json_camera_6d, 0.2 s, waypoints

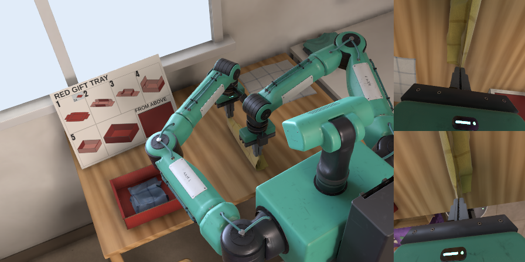R 206 72 1548, 9 69 72, 91 -35 21, 2. L 122 -64 1691, 10 68 73, -91 36 -21, 2. Base. Camera 2040, -9 -68 -72
{"right": {"position": [0.206, 0.072, 1.548], "rotation": [-0.395, -0.636, 0.663, 0.914, -0.346, 0.212], "gripper": 0.002}, "left": {"position": [0.122, -0.064, 1.691], "rotation": [0.407, 0.639, -0.653, -0.908, 0.359, -0.215], "gripper": 0.002}, "base": [0.000, 0.000, 0.000]}

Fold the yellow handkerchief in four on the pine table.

{"right": {"position": [0.194, 0.088, 1.556], "rotation": [-0.395, -0.637, 0.662, 0.914, -0.345, 0.214], "gripper": 0.000}, "left": {"position": [0.110, -0.048, 1.698], "rotation": [0.406, 0.639, -0.654, -0.909, 0.358, -0.215], "gripper": 0.000}, "base": [0.000, 0.000, 0.000]}
